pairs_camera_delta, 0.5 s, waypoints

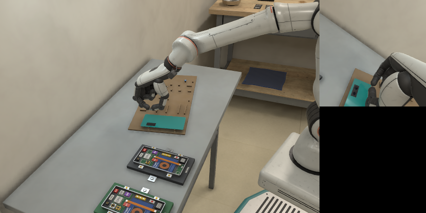R -34 11 1122, 2 86 51, -93 -17 32, 0, tips 24 52 155, 26 80 158, 9 63 97, -14 58 86, -31 57 78. Base. Camera 706, -5 -82 -57

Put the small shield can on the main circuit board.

position x=+1 y=+82 z=-101 rotation rx=-0.4 ry=+0.2 rz=+0.0 thumb thumb_x=+1 thumb_y=+3 thumb_z=-2 index index_x=+1 index_y=-3 index_z=-2 middle middle_x=+0 middle_y=+0 middle_z=+0 ring ring_x=+0 ring_y=+0 ring_z=+0 little little_x=+1 little_y=+0 little_z=+0 | base forward=+0 left=+0 turn_left=+0.0
